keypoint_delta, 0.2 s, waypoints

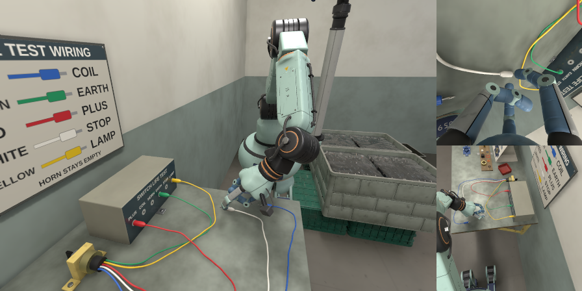R 30 381 492, -58 79 20, -74 -62 27, 28, tips 0 28 103, 17 10 147, -17 10 147. Base. Camera 1204, -1 38 93, 100 2 0

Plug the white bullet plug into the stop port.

R500509500497498501504504499t500500500i500501500m499501499 B500500500
